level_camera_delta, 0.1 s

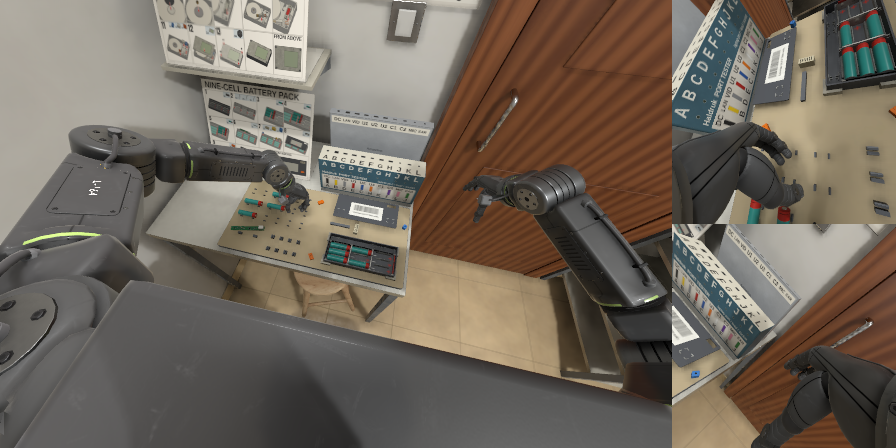R 356 481 340, 0 100 0, 7 0 100, 81, tips 13 -10 103, 18 89 104, 3 89 105, -11 90 102, -24 88 86. L -138 629 420, -32 93 -17, -81 -36 -46, 32, tips 13 -17 105, 20 -62 106, 5 -62 106, -8 -34 56, -18 -33 50. Base. Head 12 60. Camera 695, 0 87 50, 100 0 0

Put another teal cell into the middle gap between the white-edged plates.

R500500500 L448500526518441481501t500499500i500500500m500499500r500500500l501500501 B500500500
